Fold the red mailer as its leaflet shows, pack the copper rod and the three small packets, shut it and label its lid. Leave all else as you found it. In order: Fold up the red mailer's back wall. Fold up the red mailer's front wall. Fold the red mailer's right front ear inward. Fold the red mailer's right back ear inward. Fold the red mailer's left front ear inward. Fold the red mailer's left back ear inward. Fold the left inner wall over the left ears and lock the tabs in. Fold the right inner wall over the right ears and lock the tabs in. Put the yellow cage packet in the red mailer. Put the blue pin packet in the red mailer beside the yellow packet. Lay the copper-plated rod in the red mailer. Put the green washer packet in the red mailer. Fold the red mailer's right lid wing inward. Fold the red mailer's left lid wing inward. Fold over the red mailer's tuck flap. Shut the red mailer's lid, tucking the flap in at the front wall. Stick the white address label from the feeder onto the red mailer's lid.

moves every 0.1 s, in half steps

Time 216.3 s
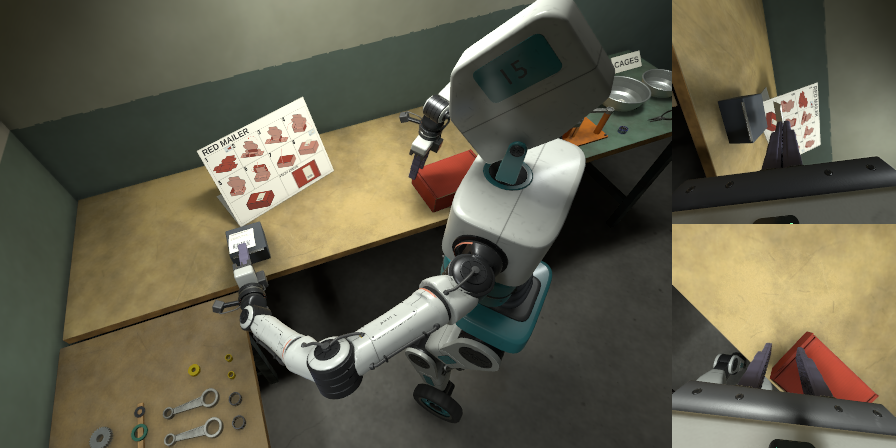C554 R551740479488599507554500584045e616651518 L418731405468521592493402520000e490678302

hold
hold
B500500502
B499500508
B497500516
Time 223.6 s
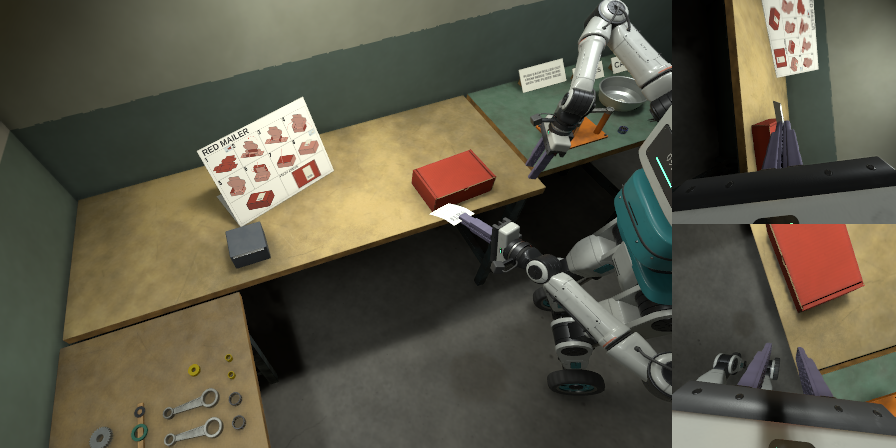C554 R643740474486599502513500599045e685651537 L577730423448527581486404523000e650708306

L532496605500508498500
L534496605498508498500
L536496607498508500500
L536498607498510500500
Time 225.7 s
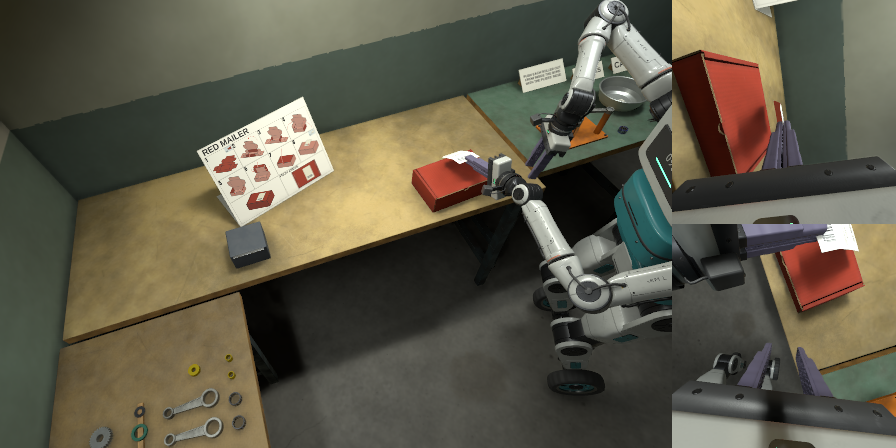C554 R643740474486599502513500599045e685651537 L594735487463531588488405529000e639722356

hold
hold
L502508502500502500500
L504516502
L502520500
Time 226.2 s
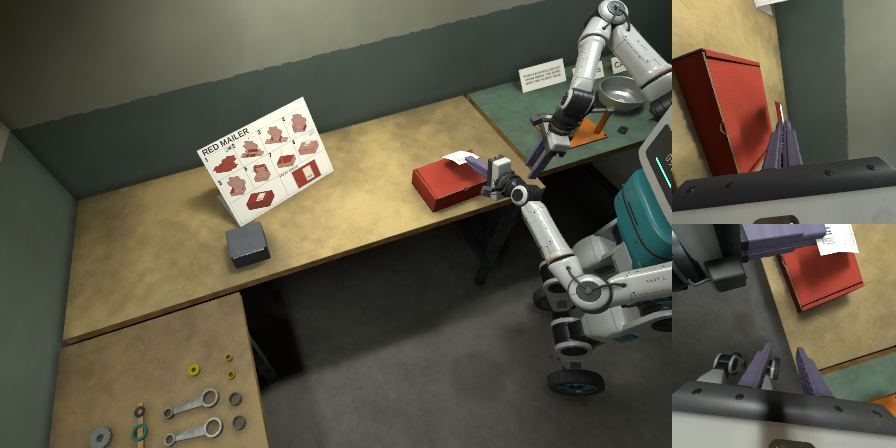C554 R643740474486599502513500599045e685651537 L595736487464531588488405529000e639722356

R496500502500502500500 L502524500
R473502515500514498500 L502528500
R447504528498530496500 L500528500
R425506539498542494500 L500528498
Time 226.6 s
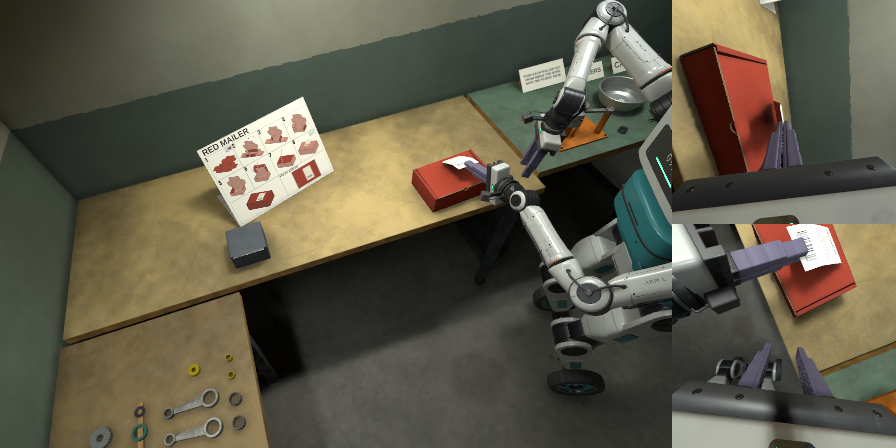C554 R637740477488599502524501597045e684652537 L595742487464531588488405529000e640725356

R412506548498548494500e469502483 L504528494
R406506552498552494500e465500477 L504526490
R404506552498554496500e461506476 L504526490
R404508550496554496500e457510472 L504526492
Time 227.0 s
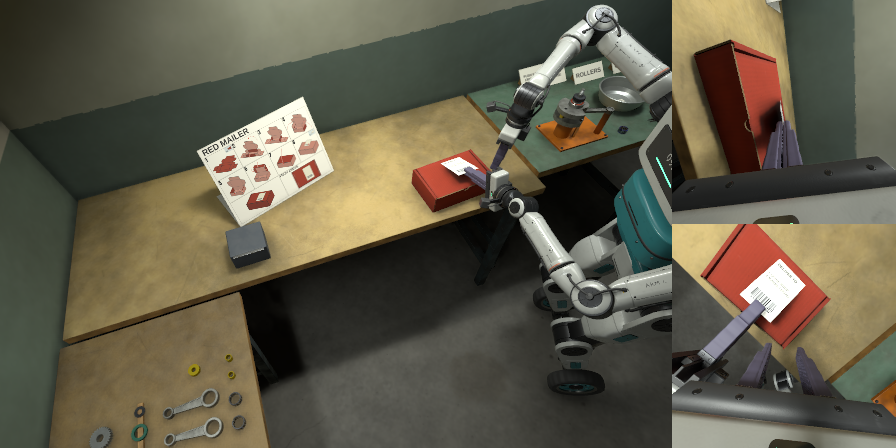C554 R617741488494600504559500581045e676653532 L596748486464531588488405529000e643727355

R404506550496552496481e455516470 L502524494
R404506550496552496500e451520464 L502524494
R406508546496550498500 L502520496
R421520537498542500500 L502510498
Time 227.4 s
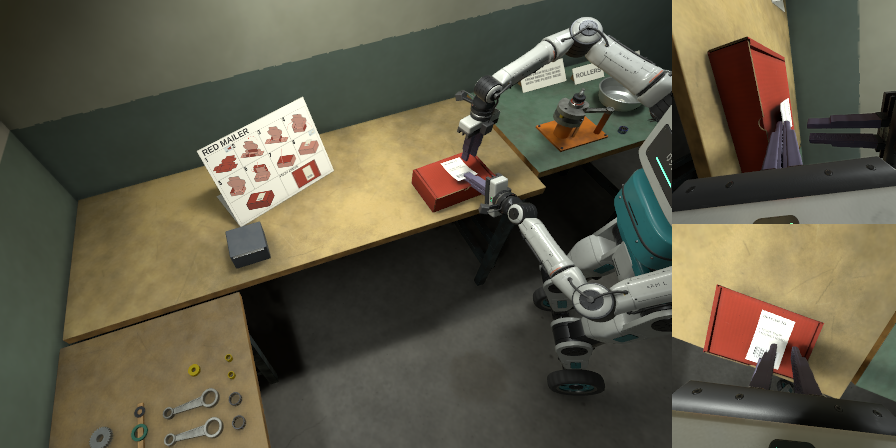C554 R598743497499600501583500556027e665658524 L596752485464531588488405529000e644729354

R443534528498532500500
R469542515498516500500
R488544506500504502500
R498534500
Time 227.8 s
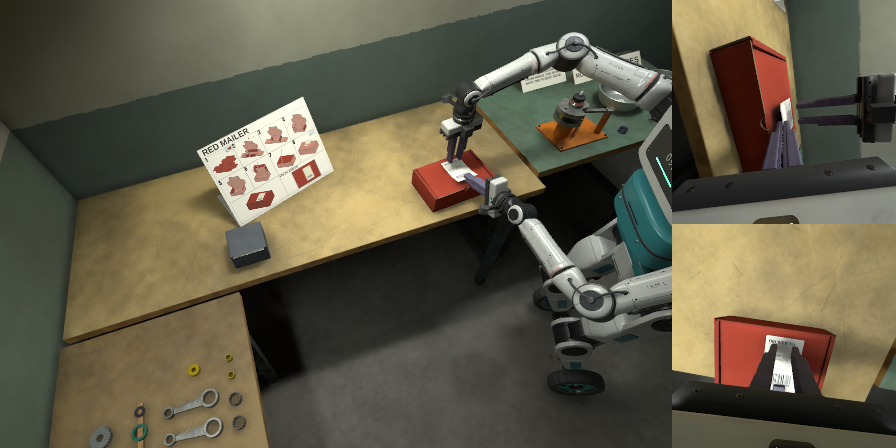C554 R588750502501600499592500539026e659665519 L596753484464531588488405529000e644730354

R502524500
R502522500
R500520500
R500512500
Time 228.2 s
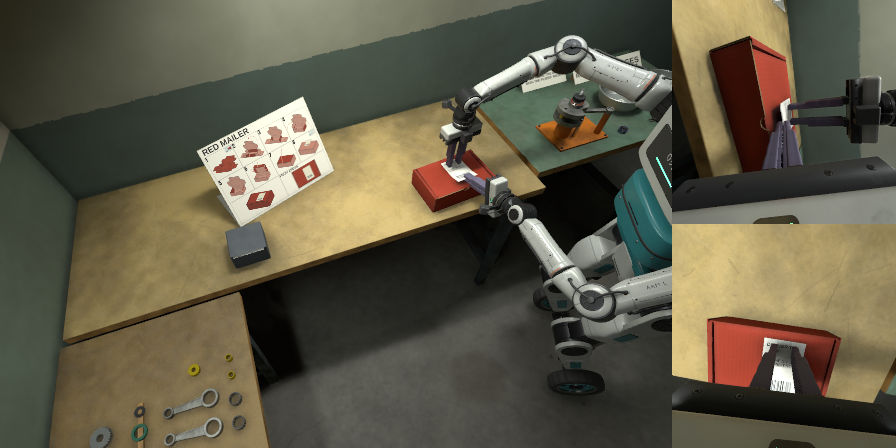C554 R588756502500600500592500539026e658667520 L596753484464531588488405529000e644730354

hold
hold
L500502500500500500512
hold
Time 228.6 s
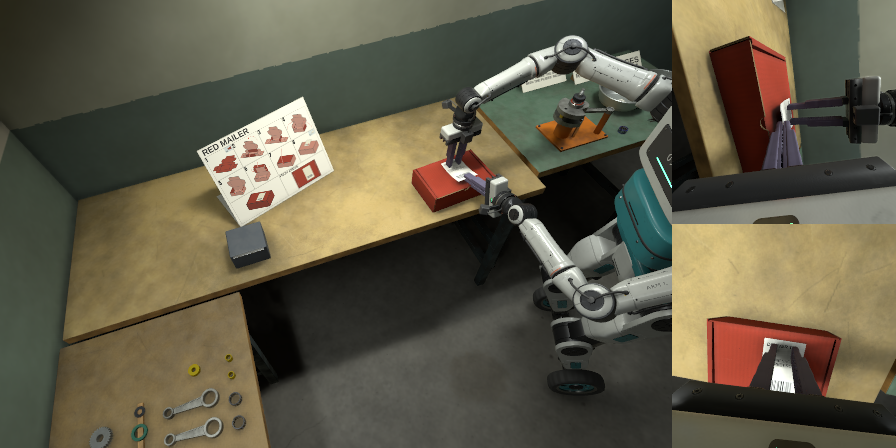C554 R588756502500600500592500539026e658667520 L596753484463531588489405529000e645730354

hold
hold
hold
hold
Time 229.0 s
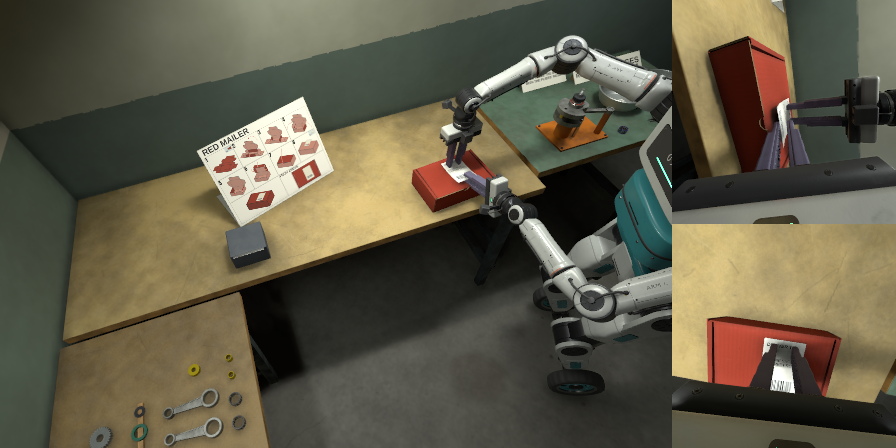C554 R588756502499600500592500539026e658667520 L596753484463530588489405528012e645730354

L502504494
L503502486
L507500480
L509500476e511512476
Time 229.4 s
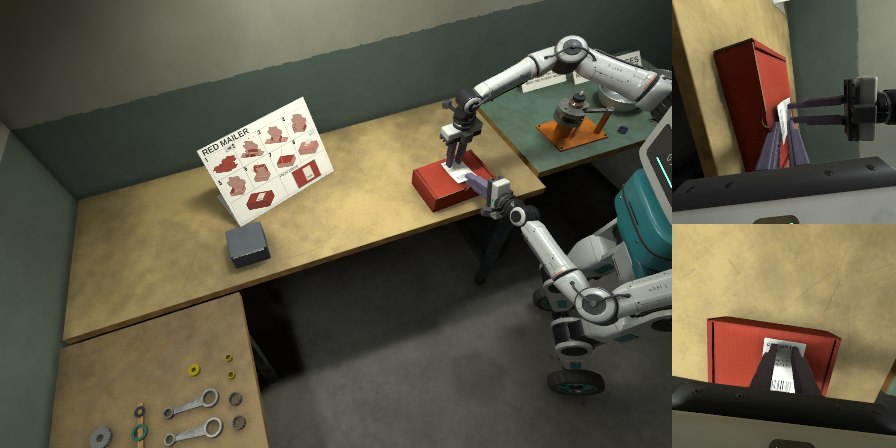C554 R588756502499600500592500539026e658667520 L597753482463531588489405528012e645731351

L511496472e515514473
L511492468
R500502498 L514488461
R502486496 L518486453
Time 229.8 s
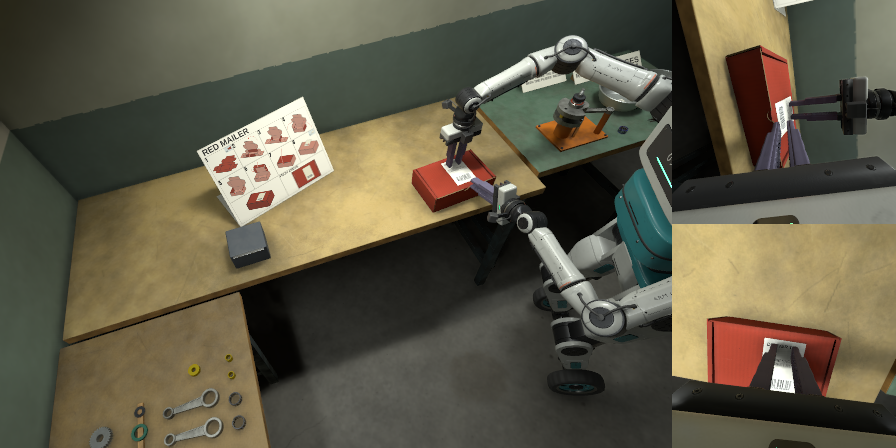C554 R588756502500600500592500539026e658667520 L601751474463531588488405529012e648733344

R507480482 L520482449
R515486465 L524480447
R516500459 L522482449502500500540
R513510465 L518484455502500500540
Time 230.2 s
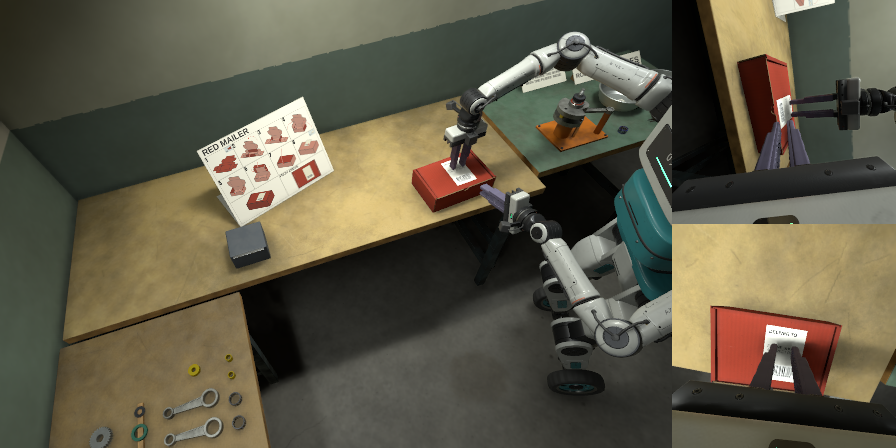C554 R590753497500600500592500539026e659664520 L605747464463531588489405529012e652733332

R509516478 L513490469500500498540
R506522490 L506494488500500500540
R502518498 L500498498500502500540
R500510500 L500502500500500500535
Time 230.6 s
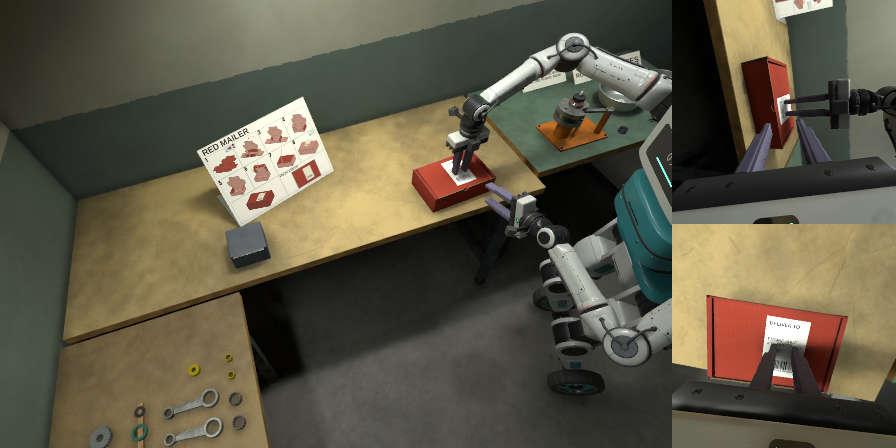C554 R592756493499600500592501539026e659665519 L607745459464531588488405528052e653732328

R500502498 L498502500
R502486496e500486496
R507480482
R515486465
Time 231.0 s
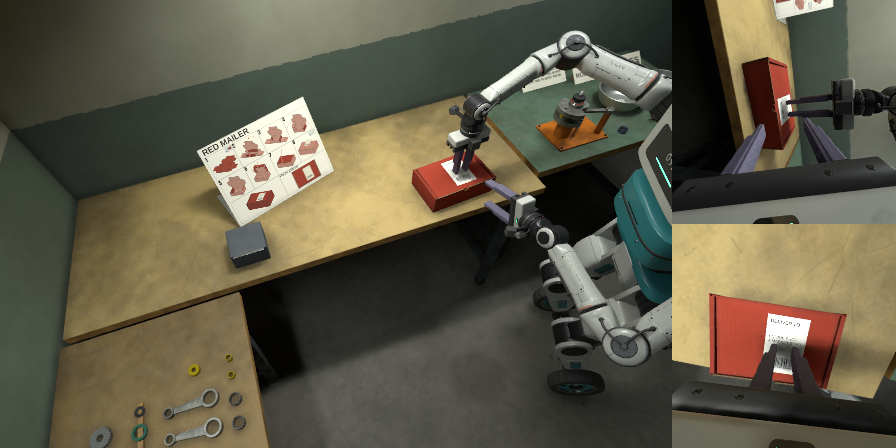C554 R592754492500600500592500539026e659662519 L607746459463531588488405528070e653732328

R516500459
R513510465
R509516478
R506522490
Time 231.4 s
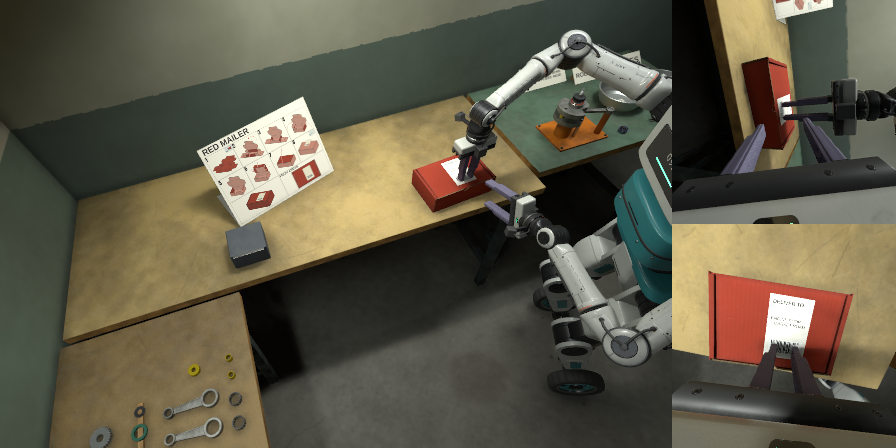C554 R596755484500600500592500539026e658662518 L607746459463531588488405528070e653732328

R502518498
hold
R500502498
R502486496
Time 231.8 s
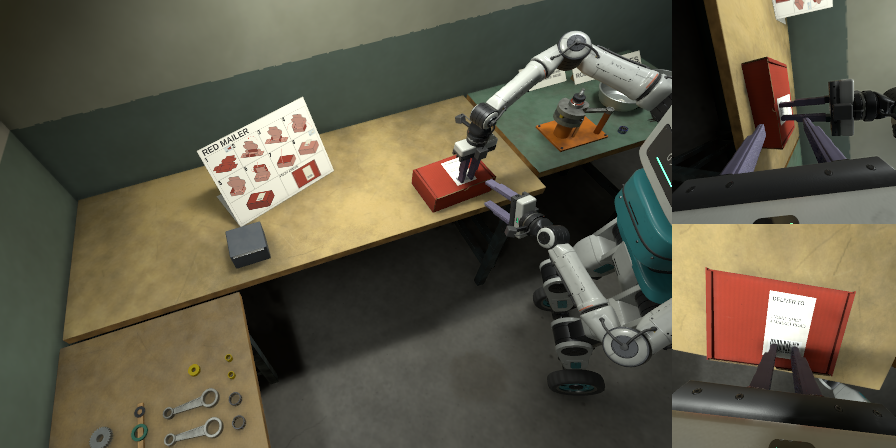C554 R596756484499600500592500539026e658662517 L607745459463531588488405528070e653732328

R502464494
R500444500
R502430498500500500540
R504414492500500500540
